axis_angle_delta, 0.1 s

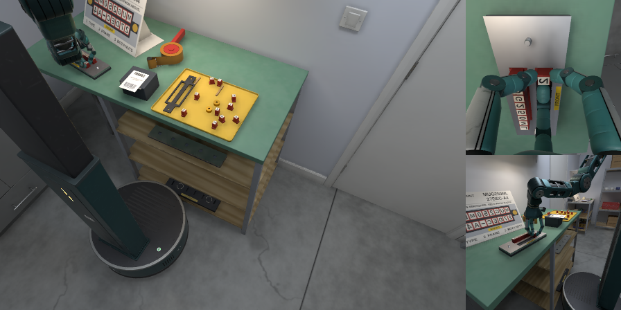R 358 371 943, 2 2 -100, -78 62 0, 14, tips 0 -17 152, 15 9 153, -10 6 150. Base. Camera -354 -683 1836, 52 21 -82, 44 -90 5

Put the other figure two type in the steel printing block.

position: 0.0 -0.1 0.0; gripper: 0.0; thumb: 0.0 0.4 -0.2; index: -0.5 -0.5 -0.3; middle: 0.0 0.0 0.0
base: 0.0 0.0 0.0
